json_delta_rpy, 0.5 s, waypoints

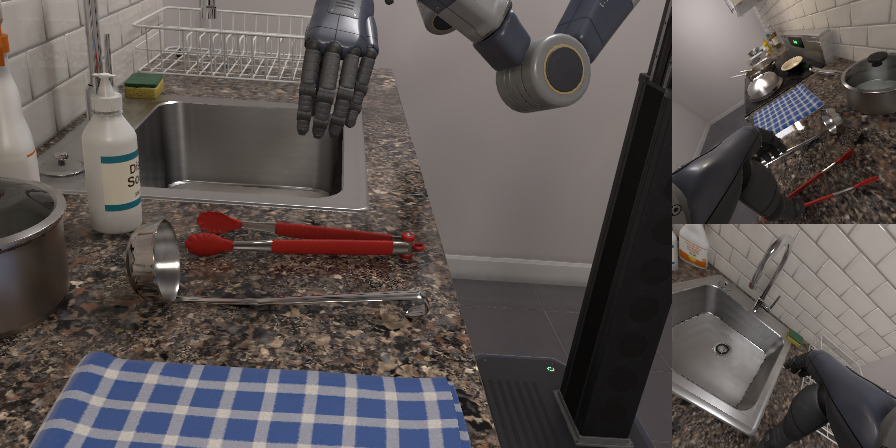R 497 -75 1145, 0 0 -100, 100 0 0, 96, tips 15 -12 123, 21 106 124, 4 106 125, -13 107 122, -28 104 102. L 552 505 1079, 14 4 -99, 0 -100 -4, 68, tips 15 -6 125, 21 -88 125, 4 -88 125, -12 -89 122, -27 -89 109. Camera 528 1230 1284, -1 -91 -42, -100 -1 7

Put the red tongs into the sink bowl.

{"right": {"position": {"x": 1.0, "y": 0.1, "z": -52.0}}, "left": {"position": {"x": 1.0, "y": -0.1, "z": -52.6}, "thumb": {"thumb_x": 0.2, "thumb_y": 0.0, "thumb_z": 0.0}, "index": {"index_x": 0.0, "index_y": -0.4, "index_z": 0.2}, "middle": {"middle_x": 0.0, "middle_y": -0.2, "middle_z": 0.0}, "ring": {"ring_x": 0.0, "ring_y": 0.2, "ring_z": 0.0}, "little": {"little_x": -0.3, "little_y": -1.8, "little_z": -0.1}}}
